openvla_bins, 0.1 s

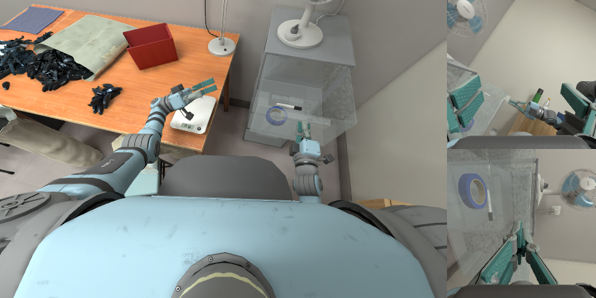R 297 -86 549, 24 -83 51, 4 -52 -85, 0. L -49 -209 508, 89 -17 -42, -26 56 -78, 120. Camera 655, 0 -40 -92

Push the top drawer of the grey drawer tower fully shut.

129 123 130 128 128 128 1 128 128 128 128 128 128 255
